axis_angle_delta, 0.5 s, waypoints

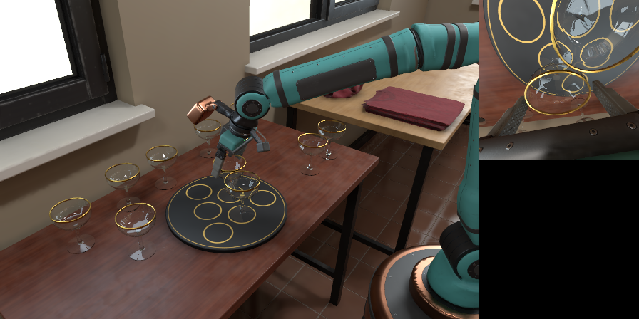R 599 461 879, 33 10 -94, -28 96 0, 106. Camera -98 1020 1428, 65 -56 -52, -66 -75 -1

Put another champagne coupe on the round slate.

position: 6.2 2.8 4.0; rotation: 0.12 -0.28 0.95 12.1; gripper: 11.0
